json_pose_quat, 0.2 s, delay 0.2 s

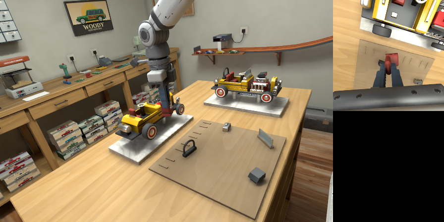R 623 -39 190, -1 0 -100, 36 -93 0, 11. Camera 213 403 451, 62 -66 -43, -77 -62 -15
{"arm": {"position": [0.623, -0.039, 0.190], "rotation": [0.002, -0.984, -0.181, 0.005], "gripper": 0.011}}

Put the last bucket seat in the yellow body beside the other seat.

{"arm": {"position": [0.726, -0.014, 0.190], "rotation": [0.003, -1.000, -0.007, 0.000], "gripper": 0.000}}
